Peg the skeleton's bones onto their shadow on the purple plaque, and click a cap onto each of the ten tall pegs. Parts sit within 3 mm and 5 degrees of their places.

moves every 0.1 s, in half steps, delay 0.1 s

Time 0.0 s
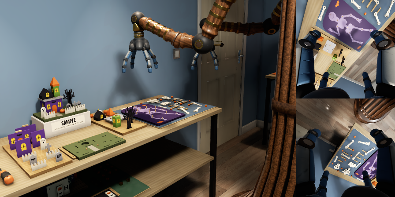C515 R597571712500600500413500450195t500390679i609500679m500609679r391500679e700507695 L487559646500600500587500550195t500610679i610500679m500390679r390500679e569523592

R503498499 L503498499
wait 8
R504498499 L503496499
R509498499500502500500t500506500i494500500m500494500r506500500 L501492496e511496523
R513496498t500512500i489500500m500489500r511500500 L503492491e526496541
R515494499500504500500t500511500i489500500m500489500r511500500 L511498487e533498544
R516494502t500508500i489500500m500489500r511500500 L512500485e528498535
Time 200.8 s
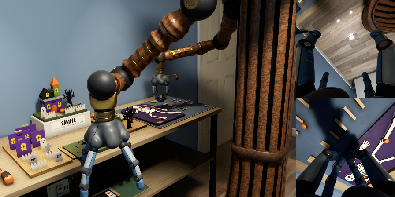C515 R515621687500600500421500439010t500485678i515499678m500515678r486500677e616530696 L466609432500600500554500584195t500610679i610500679m500390679r390500679e469553534

R471506413
R478506431
R483508447
R488508462
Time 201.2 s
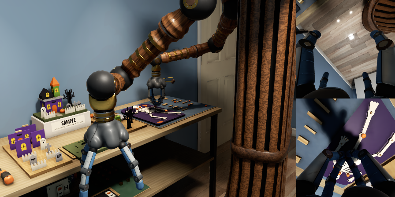C515 R509622670500600500421500439010t500485678i515499678m500515678r486500677e609534693 L466609432500600500554500584195t500610679i610500679m500390679r390500679e469553534

R492510474
R497508484
R499506491
hold
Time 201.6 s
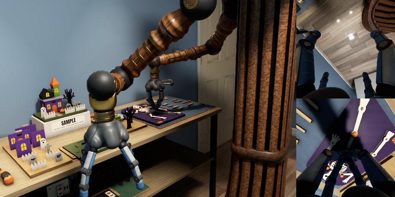C515 R507625665500600500421500439010t500485678i515499678m500515678r486500677e606536692 L466609432500600500554500584195t500610679i610500679m500390679r390500679e469553534

hold
hold
hold
Rt500507496i493500497m498491495
hold
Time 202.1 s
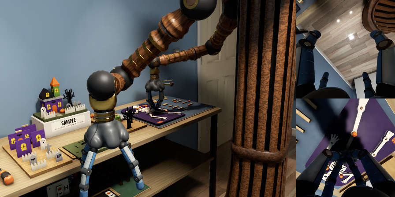C515 R507625665500600500421500439010t500485678i515499678m500515678r486500677e606536692 L466609432500600500554500584195t500610679i610500679m500390679r390500679e469553534

hold
hold
Rt500505498i497499499m499494497r506500497
R502500501
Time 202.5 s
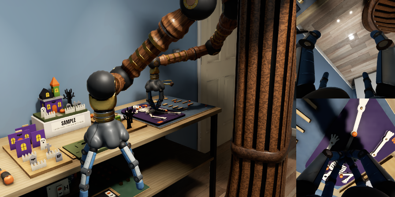C515 R507625665500600500421500439010t500485678i516499679m500515678r486500677e606536692 L466609432500600500554500584195t500610679i610500679m500390679r390500679e469553534

Ri496499498
hold
hold
hold
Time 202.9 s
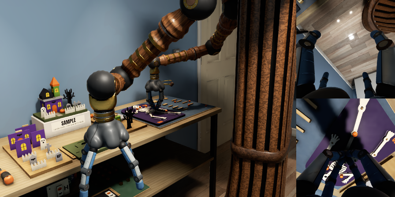C515 R507625665500600500421500439010t500485678i516499679m500515678r486500677e607536692 L466609432500600500554500584195t500610679i610500679m500390679r390500679e469553534

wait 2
R503508499
R502516501t500504497i497500498m499495497r505500497
R502516501t500501499i499500499m500498499r502500499
R500510500t500499500i501500500m500501500r499500500
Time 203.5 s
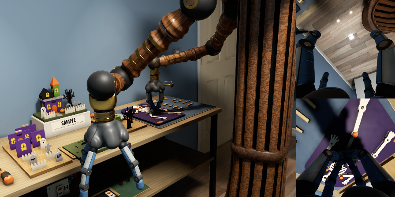C515 R507627665500600500421500439010t500485678i516499679m500515678r486500677e607538692 L466609432500600500554500584195t500610679i610500679m500390679r390500679e469553534

R501504498t500499500i501500500m500501500r499500500
Rt500498500i502500500m500502500r498500500
Rt500497500i503500500m500503500r497500500
Rt500497500i503500500m500503500r496500500
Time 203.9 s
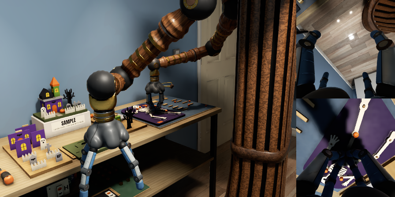C515 R507628665500600500421500439015t500482678i518499679m500517678r483500678e606538691 L466609432500600500554500584195t500610679i610500679m500390679r390500679e469553534

Rt500497500i503500500r497500500
Rt500502501i497501500m500499501r501500501
R503492499t500504501i496501500m500497501
R503488499i495501500m500496500r503500501
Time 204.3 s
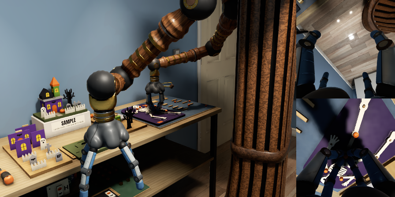C515 R507628665500600500421500439018t500481679i519500679m500519679r481500678e607538691 L466609432500600500554500584195t500610679i610500679m500390679r390500679e469553534

R503490499t500506500i495500500m500495500r505500500
R503494499t500506500i495500500m500495500r505500500
R502498501t500506500i495500500m500495500r505500500
R500502500t500501500i494500500m500494500r505500500
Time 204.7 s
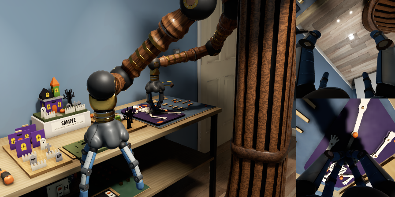C515 R507627665500600500421500439006t500488680i513500679m500514680r486500679e607537692 L466609432500600500554500584195t500610679i610500679m500390679r390500679e469553534

R501510498t500500499i496500499m500499499r506500499
R503518499t500506497i495500497m500495497r505500497
R503524499t500509496i492501495m500492495r508501495
R503528499i491500495m500491495
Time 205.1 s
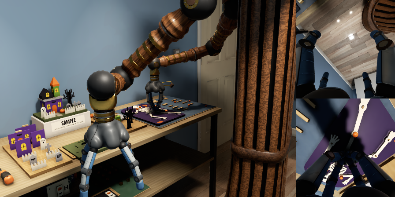C515 R507627665499600500421500439005t500488680i512500680m500513679r488500679e607538691 L466609431500600500554500584195t500610679i610500679m500390679r390500679e469553534

R503528499r508500495
hold
hold
R501512498t500504498i496500498m500495498r504500498e493500502
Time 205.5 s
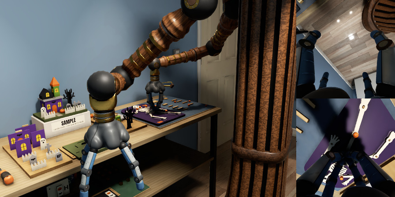C515 R507628665499600500421500439005t500489680i512500679m500513679r488500679e606538691 L466609431500600500554500584195t500610679i610500679m500390679r390500679e469553534

R503498499t500501500i499500500m500500501r500500501
R504484499t500499500i501500500m500501500r499500500
R514472503t500498500i502500500m500502500r499500500
R547470512t500495499i504500499m500504499r496500499
